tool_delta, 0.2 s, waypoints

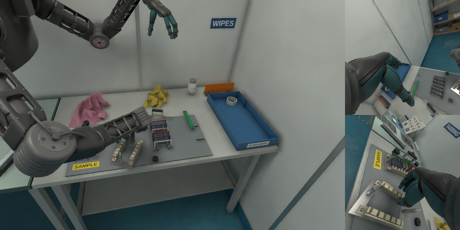R -193 689 645, 4 98 22, -95 -3 32, 26, tips 15 26 125, 24 68 125, 7 67 126, -10 40 66. L -36 297 917, 4 99 -14, -87 10 49, 96, tips 15 12 123, 21 -106 124, 4 -106 125, -13 -107 122. Base. Camera 1568, 3 63 77, 100 -5 0

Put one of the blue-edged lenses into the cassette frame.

R484482493504493515501t500500500i500500500m500500500r500500500 L500500500 B500500500
